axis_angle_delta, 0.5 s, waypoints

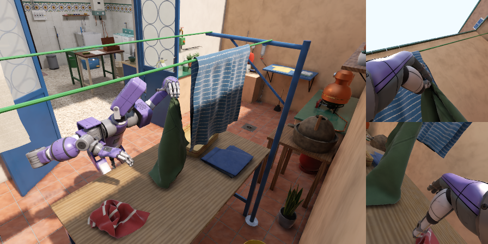R 469 -221 223, 35 24 -91, 74 52 42, 96, tips 15 -12 123, 21 106 124, 4 106 125, -13 107 122. L 541 86 542, 73 -55 -40, -32 24 -92, 0, tips 14 -47 121, 22 -56 125, 5 -57 124, -12 -52 122. Base. Camera 1265 -678 995, -56 66 -50, 75 66 4

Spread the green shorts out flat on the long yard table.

right position: 0.0 0.0 0.0
left position: 1.6 -0.5 -7.2; rotation: 0.42 0.51 -0.75 7.4; thumb: 0.6 -3.0 -1.8; index: -0.2 2.2 -1.1; middle: 0.0 1.0 -0.5; ring: 0.0 0.0 0.0
base: 0.0 0.0 0.0
